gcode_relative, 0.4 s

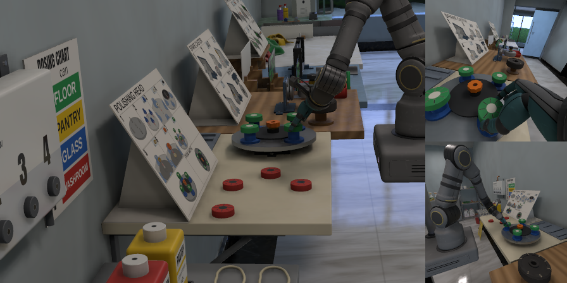R 394 16 81, 59 -9 -80, -20 -98 -3, 29, tips 12 10 105, 11 65 105, 5 38 52. Base. Camera 309 1897 581, 16 -95 -27, -99 -15 -6

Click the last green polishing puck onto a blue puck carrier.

G91 G1 X-0.2 Y0.2 Z-9.0 A0.0 B0.0 C0.0 S13.9
